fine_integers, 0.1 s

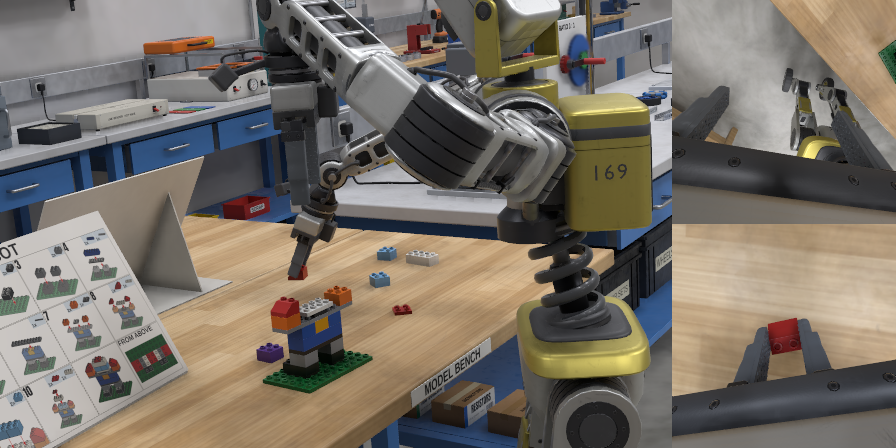R 451 -527 54, 40 -6 -91, -16 -99 0, 30. L 311 290 380, 0 0 -100, 0 -100 0, 110. Base. Camera 144 1558 628, 10 -97 -23, -99 -9 -8
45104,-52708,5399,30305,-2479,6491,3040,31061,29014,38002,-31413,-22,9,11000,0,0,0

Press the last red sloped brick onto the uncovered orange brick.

44786,-50563,8223,29829,-4415,6374,18,31058,29034,37998,-31416,-21,7,11000,-1,5,3
